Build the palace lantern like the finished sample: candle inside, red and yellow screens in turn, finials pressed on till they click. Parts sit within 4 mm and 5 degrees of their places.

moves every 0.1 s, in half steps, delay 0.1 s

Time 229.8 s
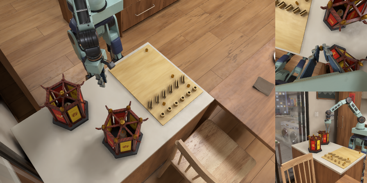C558 R467731404511599497475499403017e440621481

R399492468500494500500
R399498464501494502500
R402500460
R402500460498496501500
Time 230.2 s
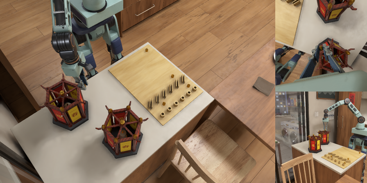C558 R445729397511599498480500402017e431624480

R402500460498494501500
R400500461
R400502461500496500500
R405502463500494500500
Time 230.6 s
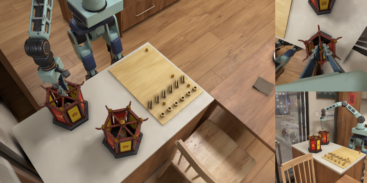C558 R424729388511599498483500401017e422632474

R408502464498494501500
R426510470
R449522480498498501500
R475526490
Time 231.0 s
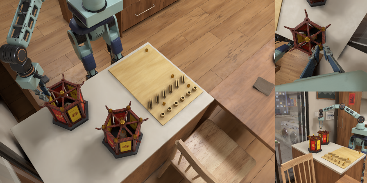C558 R406731381512599498486499401017e414644468

R491524495
R499516498
hold
hold
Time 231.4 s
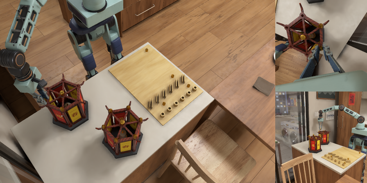C558 R404735380511599497487499401017e413648466

R500500500
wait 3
R502508499
R502514499
R502518499
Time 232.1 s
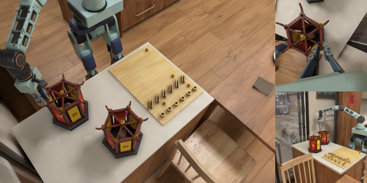C558 R404736380511599497487499401017e413648466

R501516502
R501518502
R500516500
R500512500
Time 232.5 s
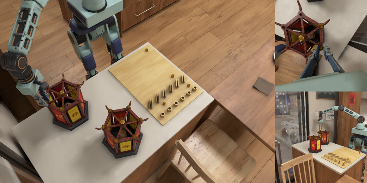C558 R404739380511599497487499401017e413649466

hold
hold
hold
R500512500
R501522502
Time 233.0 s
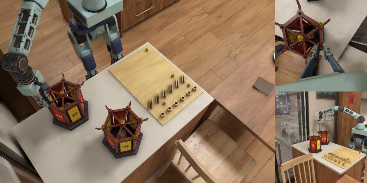C558 R404741380511599497487499401017e412649465

R500532504
R500538504
hold
hold
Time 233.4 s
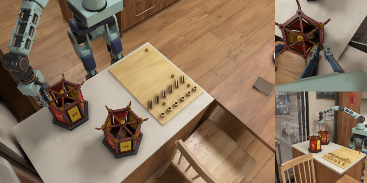C558 R404741381511599496487498401017e412649465

R500524500
R500512500
R499502498
R499492498
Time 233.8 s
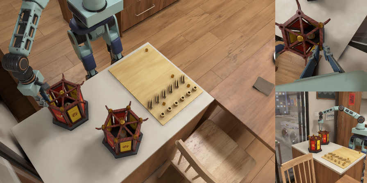C558 R404741381511599497487498401016e412649465

R500488500
hold
R502494499
hold
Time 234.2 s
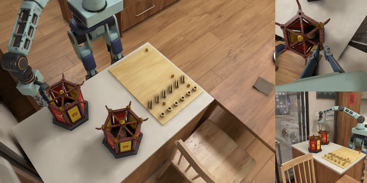C558 R404740380511599497487499401016e413649466

hold
R500500500
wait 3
R500504500
R500508500500500500511
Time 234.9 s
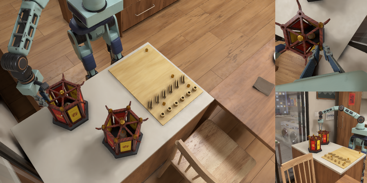C558 R404740380511599497487499401016e413649465

hold
R500502500
hold
hold
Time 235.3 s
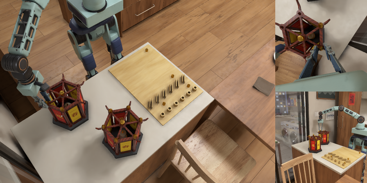C558 R404741380511599497487499401028e413650465

hold
hold
R500484500
R500468500
R504454505
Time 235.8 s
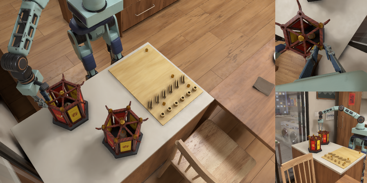C558 R404739380511599497487499401028e413649465

R514456516
R534470535500502500500
R552488555
R566496571501502502500
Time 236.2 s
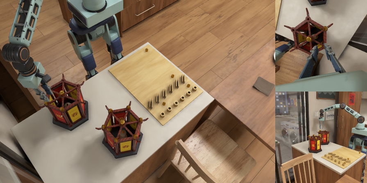C558 R409731386511599497486499401028e415641470

R574498578501504502500e526428556
R579500582e528434555
R577500583503502501500e534442553
R579502582503502501500
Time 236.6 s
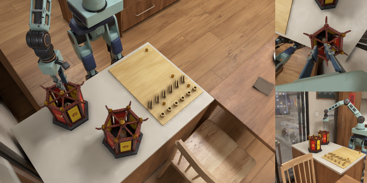C558 R425731403509599496484498401028e420625482

R576506581503504501500
R576510581503504501500
R576514581503502501503
R577522579503502501500
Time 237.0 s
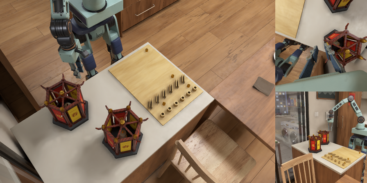C558 R441733420508600497482498402028e429614493

R576528577503504501500
R573532576
R574534578503502501500
R571534577503502501500
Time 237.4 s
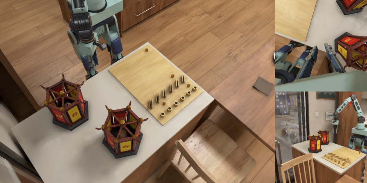C558 R458739438507600497479499402031e437609500

R573536576503502501500
R573536576501504502500
R573536576
R573534576503502501500
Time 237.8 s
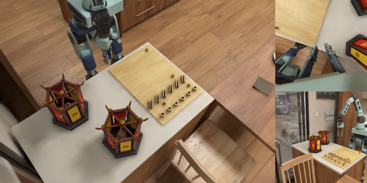C558 R473747454505600498477499403031e445608503

R573534576503504501500
R573536576
R572536579500502500503
R571536577501504502500
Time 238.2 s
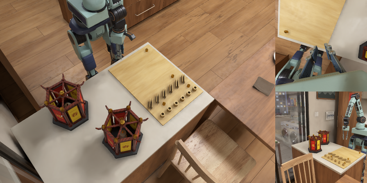C558 R489755471504600499475500403031e455608503

R573536576
R575536575
R573534576500504500500
R571534577501504502500
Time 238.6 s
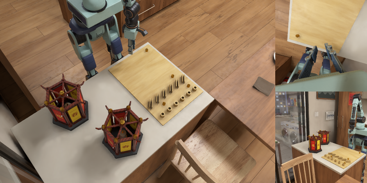C558 R505763488502600499473500404034e471611504

R574536578
R573536576502502499500
R570536573502504499500
R558538563
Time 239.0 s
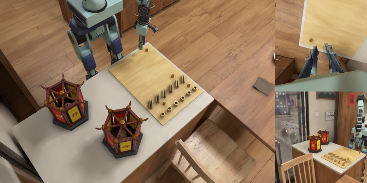C558 R520770505501600500471500404034e489617511

R544540546500502500500
R524538524
R508530507
R500518500
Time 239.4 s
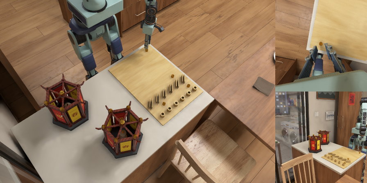C558 R528779513501600500469500405034e502624517

R500508500
hold
hold
hold
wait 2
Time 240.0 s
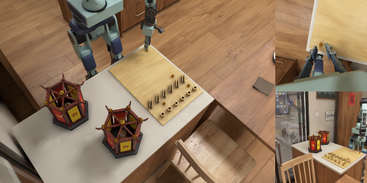C558 R528780513501600500469500405034e504626517

R500510500
R500524500
R500538500
R500544500
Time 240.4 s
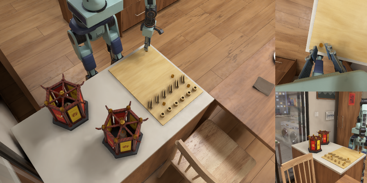C558 R528784513501600500469500405034e506628516

R502536499
R500524500
hold
R500502500
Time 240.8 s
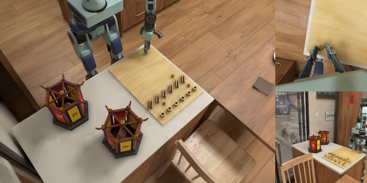C558 R528791513501600500469500405034e512634516

R500500500500500500476
hold
hold
hold
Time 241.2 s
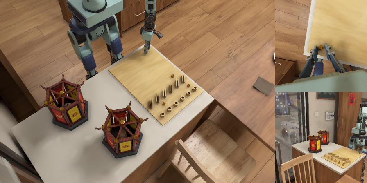C558 R528791513501600500469500405022e512635516

hold
hold
hold
hold
R502486499
